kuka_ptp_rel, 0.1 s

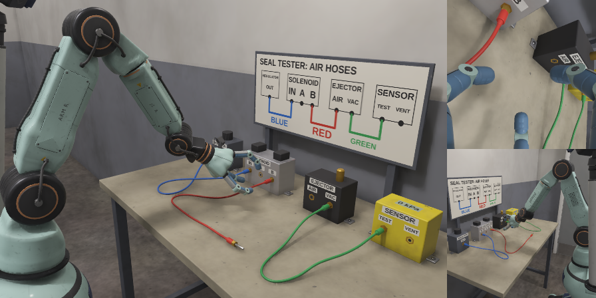R joints 2 10 129 37 -29 39, 525 -96 952, 75 -32 -57, -8 -91 41, 69, tips 0 -41 143, 37 21 144, -37 21 144. Torso joints 196. Base. Camera -160 -843 1388, 59 75 -32, 79 -62 0

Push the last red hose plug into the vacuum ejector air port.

PTP_REL {A1 -0.86, A2 -0.55, A3 0.92, A4 6.10, A5 -2.21, A6 -2.55}
GRIP(75.3)
